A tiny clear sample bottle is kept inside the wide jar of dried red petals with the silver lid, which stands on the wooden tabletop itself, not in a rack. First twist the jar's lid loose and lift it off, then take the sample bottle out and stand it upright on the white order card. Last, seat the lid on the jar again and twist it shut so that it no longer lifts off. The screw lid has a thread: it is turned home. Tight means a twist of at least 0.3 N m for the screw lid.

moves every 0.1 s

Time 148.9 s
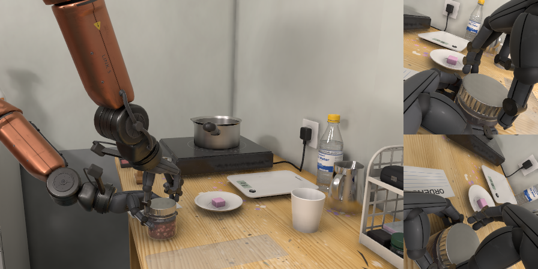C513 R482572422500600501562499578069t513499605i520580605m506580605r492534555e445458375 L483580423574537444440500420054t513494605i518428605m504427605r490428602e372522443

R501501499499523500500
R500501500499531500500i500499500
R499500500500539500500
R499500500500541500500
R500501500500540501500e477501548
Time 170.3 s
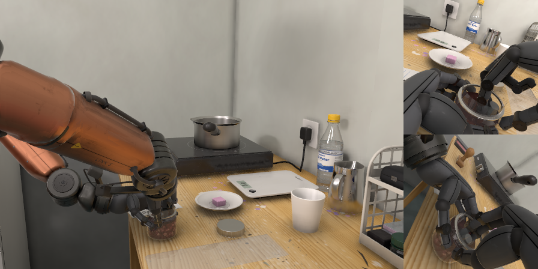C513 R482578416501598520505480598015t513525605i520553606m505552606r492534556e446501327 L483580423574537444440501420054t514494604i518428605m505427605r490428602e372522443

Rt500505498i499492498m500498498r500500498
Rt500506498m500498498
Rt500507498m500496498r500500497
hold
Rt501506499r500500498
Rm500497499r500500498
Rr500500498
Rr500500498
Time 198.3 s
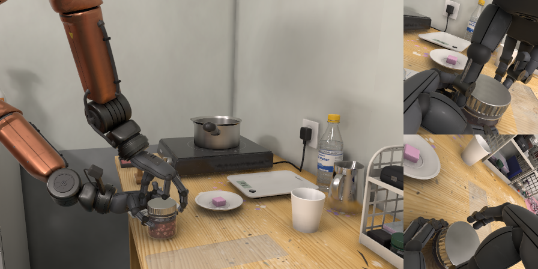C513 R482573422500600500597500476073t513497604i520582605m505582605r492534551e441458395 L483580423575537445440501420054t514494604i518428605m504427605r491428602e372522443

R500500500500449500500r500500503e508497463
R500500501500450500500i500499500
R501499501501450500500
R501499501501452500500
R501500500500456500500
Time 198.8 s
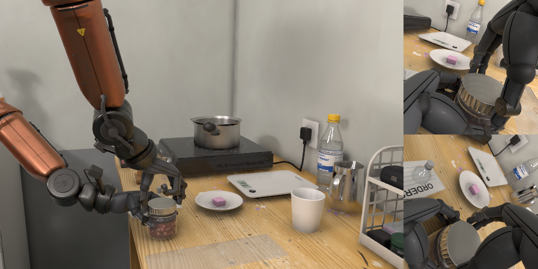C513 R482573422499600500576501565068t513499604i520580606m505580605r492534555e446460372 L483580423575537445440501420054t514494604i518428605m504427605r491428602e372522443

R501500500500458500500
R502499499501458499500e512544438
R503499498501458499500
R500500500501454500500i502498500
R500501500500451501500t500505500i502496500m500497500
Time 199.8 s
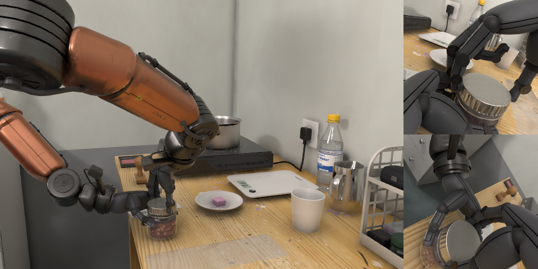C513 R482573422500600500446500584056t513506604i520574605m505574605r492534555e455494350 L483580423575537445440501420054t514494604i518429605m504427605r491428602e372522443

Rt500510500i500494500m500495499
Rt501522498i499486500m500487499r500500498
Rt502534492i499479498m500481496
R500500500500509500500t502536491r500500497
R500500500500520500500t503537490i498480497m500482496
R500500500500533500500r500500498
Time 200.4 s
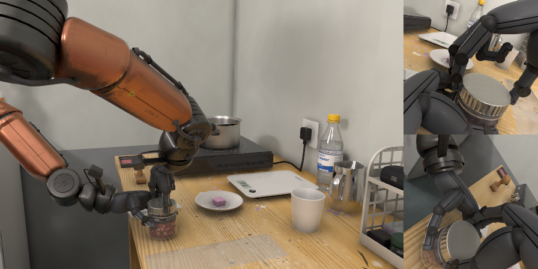C513 R482573422500600499465501594052t512508605i521572605m506573605r492534552e454492348 L483580423575537445440501420054t514494604i518428605m504427605r491428602e372522443

R501500500500544500500r500500498
R500500500500547500500r500500498
R500501501501547500500
R500501502501546500500r500500498
R501500501501544500500e489458559
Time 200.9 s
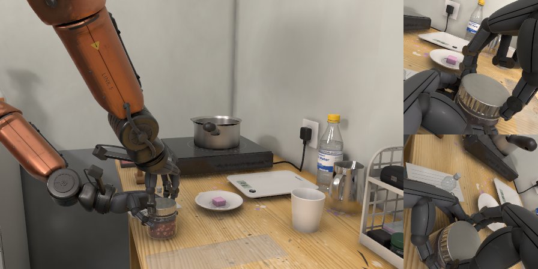C513 R482573422499600500549501587052t512508605i520572605m505573605r492534549e449467358 L483580423575537445440501420054t514494604i518428605m504427605r491428602e372522443

R502500501500544500500
R502500500500547500500t505537490i498481498r500501499e487480558
R502500500499545499500
R501500499499536499500
R501500500499529499500e494499525
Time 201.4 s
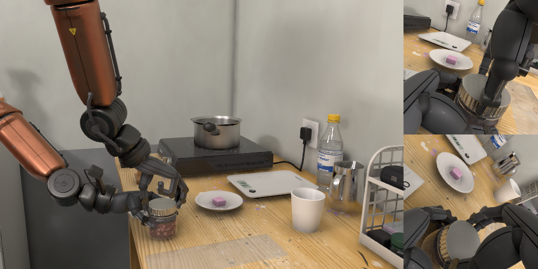C513 R482573422500600500596500529052t513508605i521572605m506573605r492535548e443457385 L483580423575537444440501420054t514494604i518428605m505427605r491428602e372522443

R501500500500524500500r500501499
R500500500500521500500
R500500500500521500500
R500500500500521500500
R500500500500521500500t509537490r500501499
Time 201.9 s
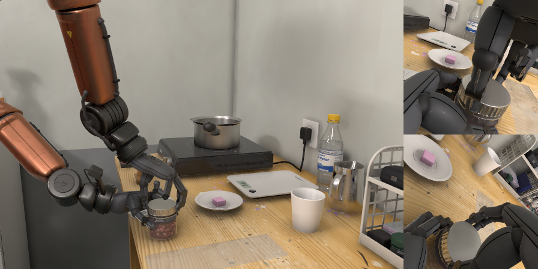C513 R482573422500600500599500489051t508508604i522571605m507573605r492536547e441458394 L483580423574537444439501421054t513494604i518428605m505427605r491428602e372522443

R500500500500521500500 Lt502463492m499512499r499506500
R500500499500522500500t512537490m498481496
R500500499500518501500
R500500500499510501500t514537489
hold
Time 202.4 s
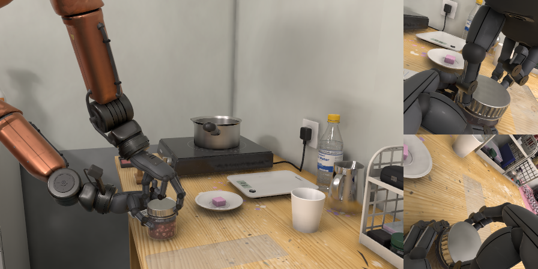C513 R482573422500600500593500464051t507509604i522571605m507573605r492536546e440459399 L483580423574537443439501421054t513494604i519428605m504427605r490428602e372522443

R500500499500502500500t516537489i495481497
hold
hold
Rt516538489m497481496 L500502501500499500500t501479498i499511499m499507499r500503500
L500501500t500498500i500501500m500501500r500501500
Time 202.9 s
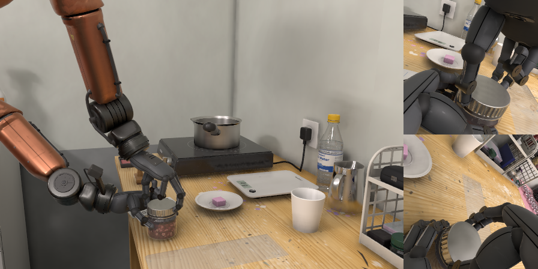C513 R482573422500600499593500464052t510508604i521571605m506573605r492536546e440459399 L483580422573537442438501422054t513494604i519428605m504427605r490428602e372523444

L500500500500499500500t500502500i500498500m500498500r500498500
Lt501504500i500496500m500496500r500496500
Rm500486497 L499500500t501510499i500491500m500491500r500492500
Rt498538490 L499500500t500513499i499488500m500484499r500486500
Rt494537490 L496499503t500509500i498489499r499491500
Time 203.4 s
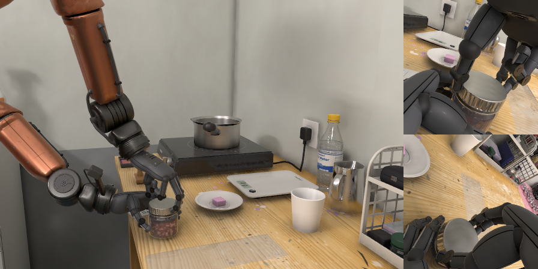C513 R482573421500600499593500462049t527509604i517572605m503569605r492536546e440459399 L483580423573537443438501421078t513506604i518416605m504414605r490416603e372523443

R499500501t491536490m502488497 L491498506500499500500t500503500i499494499m499495499r499496500
L484496510i500501500m499503500
R499499501t491536490i501480497m502486497 L478495514i500502500
R500496500 L473490515
R500493500 L470488513
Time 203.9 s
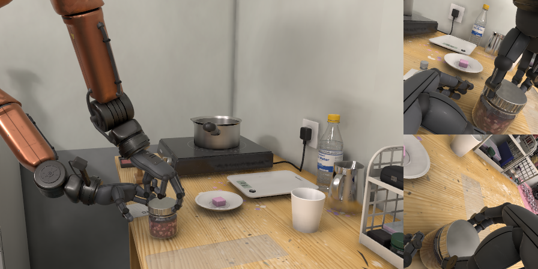C513 R482572422500600499593500462051t517509605i519573605m504572605r492536546e440459399 L472577429574537444439501421077t513506604i517418606m503415605r489414602e367516455

R499494500t497536490i499480498e495494504 L480492508m500501500
Re491495512 L493497502
Re489496515
Rm501482496e489497515
R501495500e490495512 L495495501t500504499i500492498m500495500r500496500
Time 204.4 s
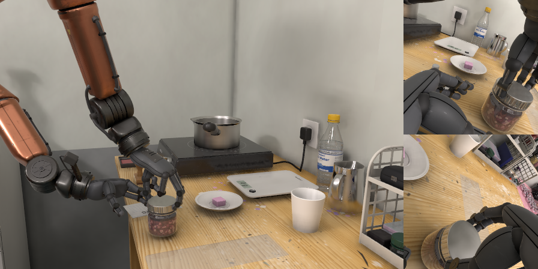C513 R482571422500600500593500462051t513509604i520573605m505573605r492536546e435457404 L468576430574537443439501421077t513506604i517419607m503415605r489414602e364513459

R503488501e492492502 L481487505
R508483501500498500500e495490493 L468480508
R516484502500492500500 L463477509
R526489504500485500500 L465476508t500501500
R535495505500478500500 L468477508
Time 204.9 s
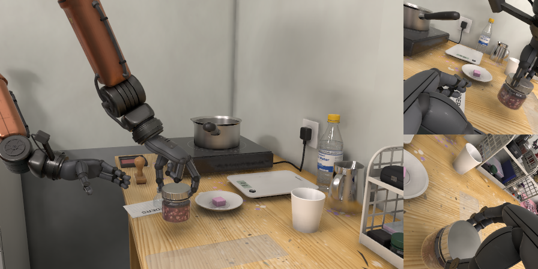C513 R491565423499600500597500478051t513509604i520573605m505573605r492536546e434453402 L451564435574537444439501421081t513511603i517412605m503410605r489410602e355500470

R540499505500473499500 L473480507
R541500506500471499500 L480485504
R541499508500471500500 L489491502
R541499510500471500500 L495496501
R540499512501472500500
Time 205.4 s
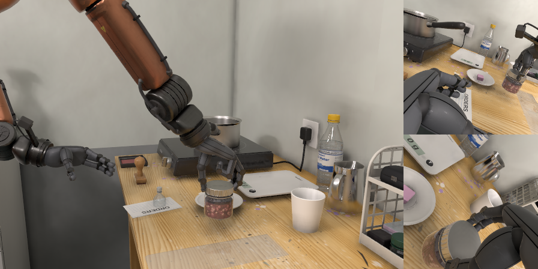C513 R514565427500600499595501531051t513509604i520573605m505573605r492536546e441461399 L443559437574537444439501421081t513511603i517412605m503410605r489410602e348493475

R538499514501472500500
R537499516501472499500
R535500515500473499500
R532500514500475500500
R527503512501479500500
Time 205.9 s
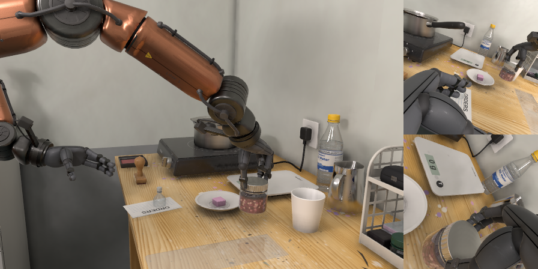C513 R531565434499600499571501570051t513509604i520573605m505573605r492536546e450482400 L443559437574537444439501421081t513511603i517412605m503410605r489410602e348493475

R521507510501485499500
R512511506501492499500
R505512503
R502509501
R501506501
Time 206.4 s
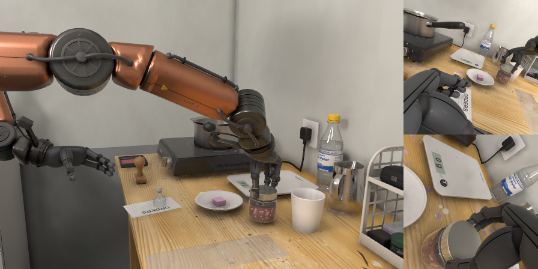C513 R537572437500600499560501580051t513509604i520573605m505573605r492536546e454501397 L444559437574537444439501421081t513511603i517412605m503410605r489410602e348493475

hold
R500500500
R500499500
hold
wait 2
R500502500
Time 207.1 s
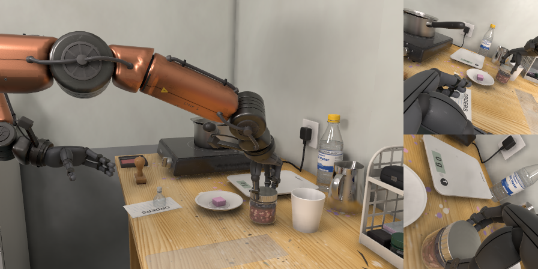C513 R537572437500600500560500580051t513509604i520573605m505573605r492536546e454503397 L444559437574537443439501421081t513511603i517412605m503410605r489410602e348493475

R500504500
R499505500
R499505500
R500499500
hold
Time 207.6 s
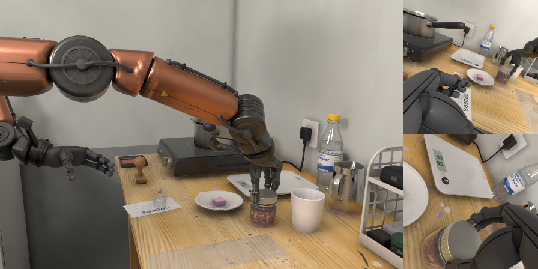C513 R537574437500600500560500580051t513509604i520573605m505573605r492536546e454504397 L443559437574537444439501421081t513511603i517412605m503410605r489410602e348493475

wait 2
Rt503536490
hold
Rt503532493i498482498m500483497
R499500500t501515498i499492500m500492499
Rt500499500i500501500m500501500
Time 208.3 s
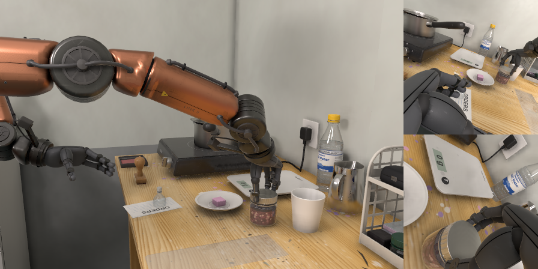C513 R538574437500600500560500580052t513509604i520573605m505573605r492536546e454504397 L444559437574537443439501421081t513511603i517412605m503410605r489410602e348493475

Rt500498500i500503500m500503500
Rt500496500i500505500m500505500
Rt500486499i500512500m500513500r500499503
R500499500i500510500m500511500r500499504
R500495500t500492500i500503500m500504500r500499505
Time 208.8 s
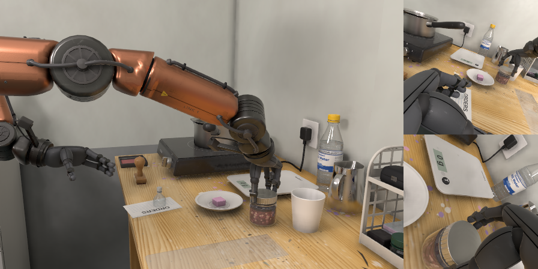C513 R537574437500600500560500580076t513496604i520585605m505585606r492536549e454504397 L444559437574537443439501421081t513511603i517412605m503410605r489410602e348493475

R500489499t500499500i500497500m500497500r500499505
R499480499t500503501r500499504
R497471499t500501501i500501500m500502500r500499504
R491463496t500494499i500507499m500507500
R483459493i500507499
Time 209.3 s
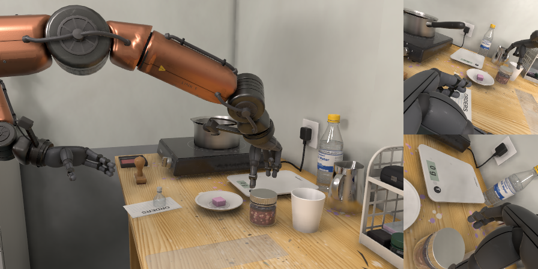C513 R536562436500600500560500580078t513494605i520585605m505585606r492534555e453490397 L444559437574537443439501421081t513511603i517412605m503410605r489410602e348493475

R475461490
R469465487
R468473487
R472481488
R482489492
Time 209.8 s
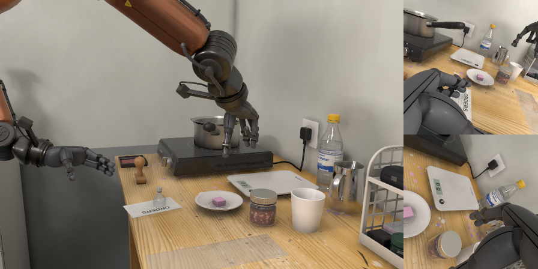C513 R521545431501600500560500580081t513489603i520589604m505589606r492534555e444461392 L443559437574537443439501421081t513511603i517412605m503410605r489410602e348493475

R492496497
hold
R500500500
hold
hold
hold
